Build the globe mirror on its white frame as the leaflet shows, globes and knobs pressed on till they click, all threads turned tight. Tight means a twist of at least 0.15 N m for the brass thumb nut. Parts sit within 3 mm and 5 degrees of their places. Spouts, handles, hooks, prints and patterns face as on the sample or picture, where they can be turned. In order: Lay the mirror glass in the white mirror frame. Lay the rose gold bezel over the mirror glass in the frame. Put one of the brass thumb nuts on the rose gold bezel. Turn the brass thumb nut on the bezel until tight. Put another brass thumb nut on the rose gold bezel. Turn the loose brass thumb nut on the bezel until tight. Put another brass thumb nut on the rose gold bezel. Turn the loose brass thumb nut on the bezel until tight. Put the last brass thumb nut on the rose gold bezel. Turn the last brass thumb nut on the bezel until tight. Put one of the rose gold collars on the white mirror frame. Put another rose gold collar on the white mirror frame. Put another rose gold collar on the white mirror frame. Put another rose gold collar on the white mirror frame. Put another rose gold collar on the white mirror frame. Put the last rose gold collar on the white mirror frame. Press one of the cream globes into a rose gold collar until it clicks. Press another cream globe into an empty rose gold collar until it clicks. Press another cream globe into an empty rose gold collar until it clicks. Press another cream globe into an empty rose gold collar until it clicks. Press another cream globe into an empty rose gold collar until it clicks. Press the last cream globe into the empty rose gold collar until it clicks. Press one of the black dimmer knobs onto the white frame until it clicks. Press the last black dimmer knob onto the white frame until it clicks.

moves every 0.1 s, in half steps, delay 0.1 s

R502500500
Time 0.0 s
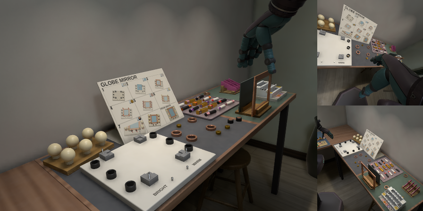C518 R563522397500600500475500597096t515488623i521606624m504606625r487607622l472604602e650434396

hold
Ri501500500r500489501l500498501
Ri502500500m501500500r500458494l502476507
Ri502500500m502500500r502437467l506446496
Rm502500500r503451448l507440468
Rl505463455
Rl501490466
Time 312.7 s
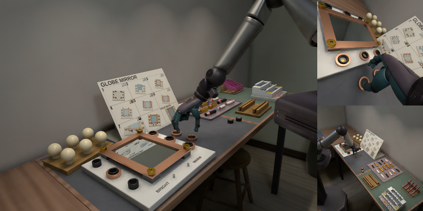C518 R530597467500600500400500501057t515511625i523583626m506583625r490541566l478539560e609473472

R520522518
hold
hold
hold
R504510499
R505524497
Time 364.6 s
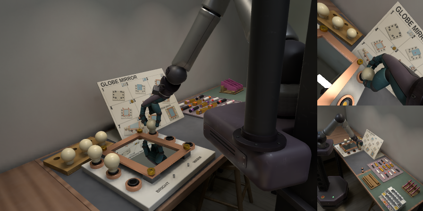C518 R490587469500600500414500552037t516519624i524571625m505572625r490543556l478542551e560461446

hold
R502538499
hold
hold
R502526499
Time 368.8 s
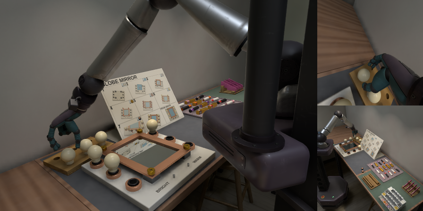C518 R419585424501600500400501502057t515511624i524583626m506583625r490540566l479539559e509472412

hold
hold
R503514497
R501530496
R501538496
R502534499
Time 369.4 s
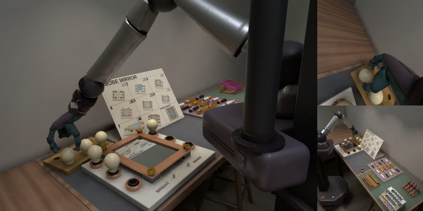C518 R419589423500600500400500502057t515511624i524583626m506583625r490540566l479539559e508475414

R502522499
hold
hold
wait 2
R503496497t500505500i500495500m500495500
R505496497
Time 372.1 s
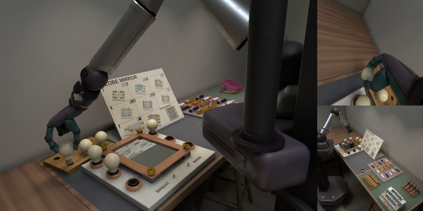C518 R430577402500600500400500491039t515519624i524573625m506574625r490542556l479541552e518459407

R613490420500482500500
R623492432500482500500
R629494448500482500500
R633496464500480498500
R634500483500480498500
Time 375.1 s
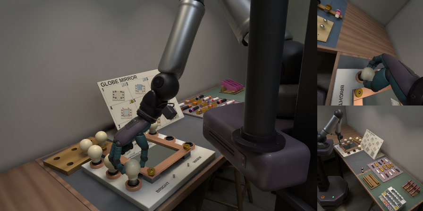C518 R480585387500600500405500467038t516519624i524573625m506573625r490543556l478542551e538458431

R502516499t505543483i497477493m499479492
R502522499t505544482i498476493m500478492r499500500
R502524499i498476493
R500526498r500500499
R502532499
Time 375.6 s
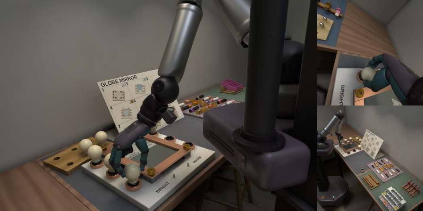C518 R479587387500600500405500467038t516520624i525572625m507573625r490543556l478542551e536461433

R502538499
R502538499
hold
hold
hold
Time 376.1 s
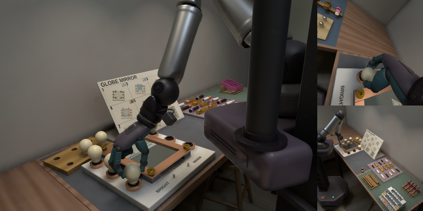C518 R479588387499600500405499468038t516518624i525571625m507572624r490543556l478542551e534462433

R504524499
R506514500
R506504500
R506496500
R506494500
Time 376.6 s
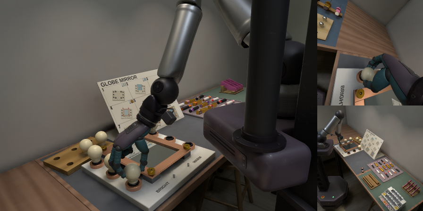C518 R479587387500600500405500468037t516520624i525572625m507572625r490543556l478542551e536461432

hold
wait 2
R505498497t502534489i497482495m499482494
R505500497t501512498i499494499m500494498
Rt500499500i500501500m500501500
Rt500497500i500503500m500503500
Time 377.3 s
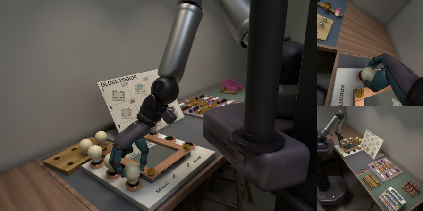C518 R479587387500600500405500468040t515519624i525573626m506574625r490543556l478542551e536460433

Rt501496500i500504500m500504500
R502494499t500489500i500511500m500511500r500498504l500499504
R497472505t500492500m500511499r500499503l500499503
R486446515500504500500t499496500i499504500m500504500r500498506l501498506
R465436539500510500500t500501500m500498500r500499504l500499503
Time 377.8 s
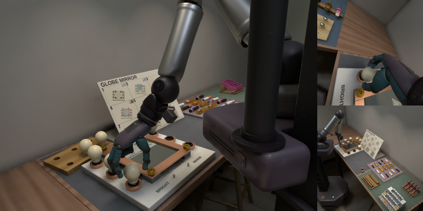C518 R479584388500600500405500468061t515509624i524585626m506586625r490541560l478540555e539457431

R443442562500514500500r500500504l500500503
R423460583500516500500t500501500i500499500r500500502l500500502
R412476595500518500500r500500502
R408486600500518500500r500500502
R408492600500518500500r500500502l501500501
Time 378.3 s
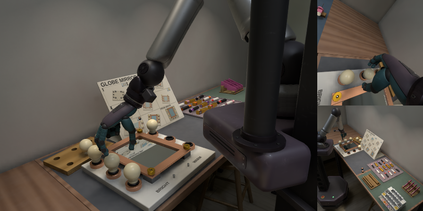C518 R464576404500600500402500479057t515511624i524583626m506583625r490541565l478539558e541453426

R408496602501518502500r500499501
R406498602501518502500
R408500602502518500500
R408502600502518500500
R409510598502518500500
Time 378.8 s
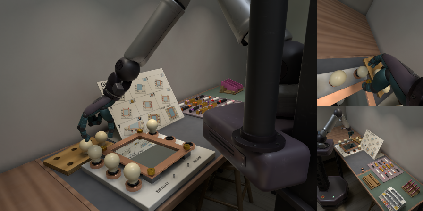C518 R446576423500600500400500490057t515511624i524583626m506583625r490540566l479539559e531459427

R415524592501518502500
R434544572501514502500
R457556549501510502500
R479546526500506500500
hold
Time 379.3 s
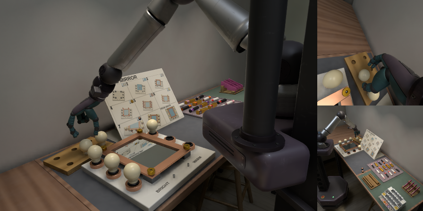C518 R431584439500600500400500501057t515511624i524583626m506583625r490540566l479539559e521471429

R500508502
hold
hold
hold
R500514498
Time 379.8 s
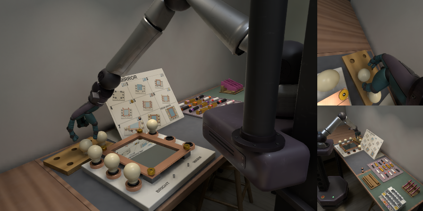C518 R430585440500600500400500501057t515511624i524583626m506583625r490540566l479539559e520472430

R501530496
R501538496
R501536496
R502522499
R502510499
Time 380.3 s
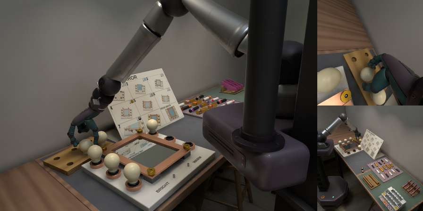C518 R430592439500600500400500501057t515511624i524583626m506583625r490540566l479539559e518476432

hold
hold
Rt500506500i500495500m500495500
R502496499
Ri500495500m500495500
R502498499t500504500i500495500m500495500
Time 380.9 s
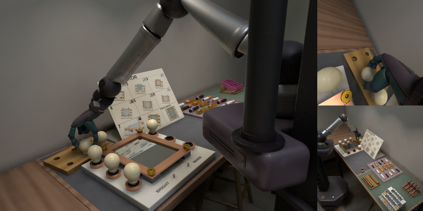C518 R430592439500600500400500501046t516516624i524577626m506577625r490540566l479539559e518476432

Rt499504500i500494500m500495500
Ri500494500m500495500
Rt500502500i500498500m500498500
Rt501510499i499496499m500496499r500501498l500500499
Rt502518496i499492498m500493497r500500497l500500497
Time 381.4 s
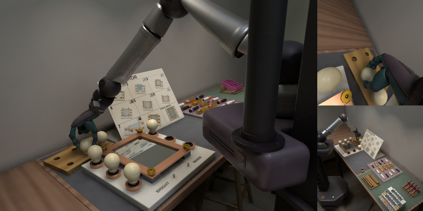C518 R430592439500600500400500501040t515518624i524573626m506574626r490540565l479540558e518476432

R502498499t502520496i499491498m500491497r500500497
R502490499t502521496i499489498m500489497r500500497l501500498
R502478499r500500497l501501498
R502464499r500500497l501501498
R502452499r500500497l500500498e506468475
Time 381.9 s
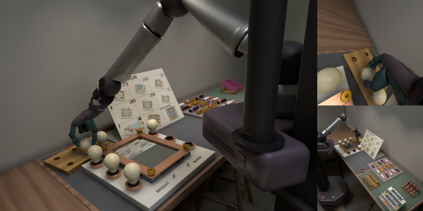C518 R430589439500600500400500501039t515519624i524573626m506573625r490540560l479540554e519475431

R504442499502502500500r500500497l500500498
R511436499
R532438496500506500500r499501498l500501498
R557444496500510500500
R582460496500514500500
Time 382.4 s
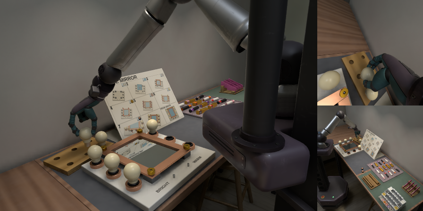C518 R434578439500600500400500504039t515519624i524573626m506573625r490541557l479541552e524465426

R599476494500514500500r500502499l500501499
R605490494500514500500
R601496493500512500500
R573498496
R540498496
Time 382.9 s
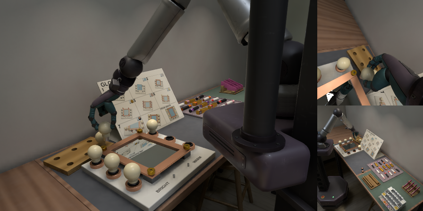C518 R454575438500600500401500514039t515519624i524573626m506573625r490542556l478542551e537456427

hold
hold
hold
B500499500
B501492500
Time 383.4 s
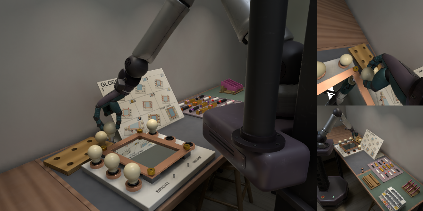C518 R455575438500600500401500514039t515519624i524573626m506573625r490542556l478542551e538455427

B503479500
B505464500
B506452500
B507445500
B507442500
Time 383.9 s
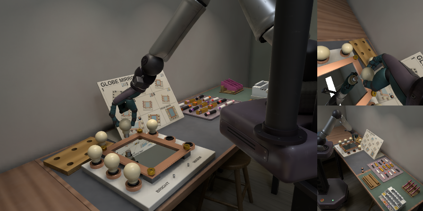C518 R474575446500600500401500514039t515519624i524573626m506573625r490542556l478542551e557455435

B507444500
B506451500
B505461500
B503475500
B502489500
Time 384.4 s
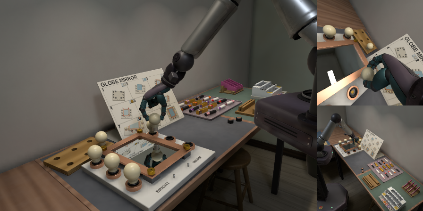C518 R497575455500600500401500514039t515519624i524573626m506573625r490542556l478542551e579455443

hold
hold
hold
hold
hold
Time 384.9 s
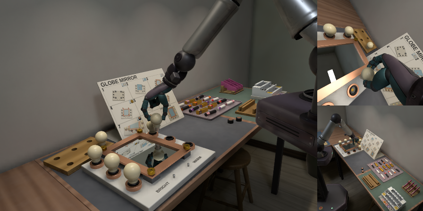C518 R496575455500600500401500514039t515519624i524573626m506573625r490542556l478542551e579455443

R536500497500504500500
R565506496500508500500
R573518496500510500500
R561532497
R536528497
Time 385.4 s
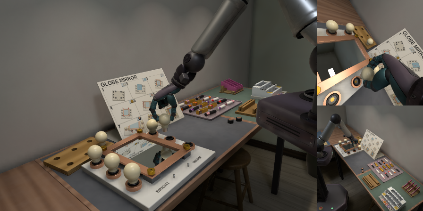C518 R506578455500600500402500518039t515519624i524573626m506573625r490542556l478542551e585454447

R517518496498502500500
hold
hold
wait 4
R500498500
Rt503521495m499490497
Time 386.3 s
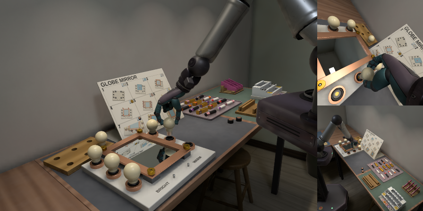C518 R508580454500600500402500519039t515519624i524573626m506573625r490542556l478542551e586456449

hold
hold
R502498499
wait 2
R502504499
R502510499t500521495
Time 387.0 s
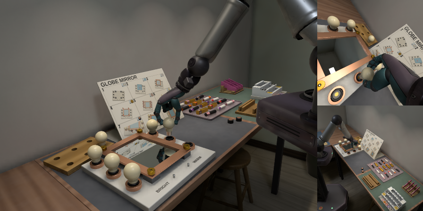C518 R508580454500600500402500519039t517519624i524573626m506573625r490542556l478542551e585456449

R502512499
R502512499
R502512499
R502514499
R502510499
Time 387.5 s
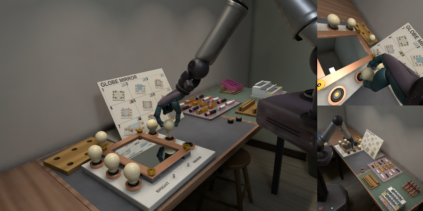C518 R508583454500600500402500519039t516519624i524573626m506573625r490542556l478542551e584458451

hold
hold
hold
R502504499t501525493i498487497m500489497
R502510499t503539486i498480495m500482494
R502516499t504543482i498477493m500479492
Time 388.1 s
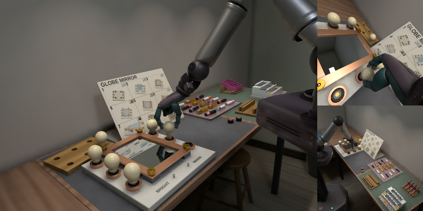C518 R508585454500600500402500519038t515520624i524573626m506573625r490542556l478542551e584459452

R500520498t504544481i497475492m500477491
R500524498
R500526498
R502532500
R502538499
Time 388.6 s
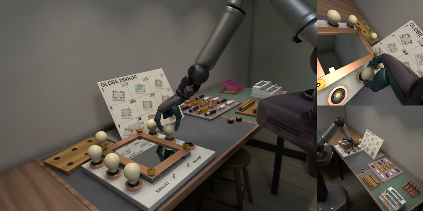C518 R508587454500600500402500519037t515520624i524572625m506572625r490542556l478542551e582462454

R502538500500500500500
hold
hold
hold
R504524499
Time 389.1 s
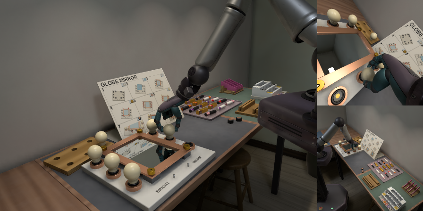C518 R507588454500600500402500519038t515518623i524571625m506571624r490542556l478542551e582462454

R504514499
R506502500
R506494500
R506492500
hold
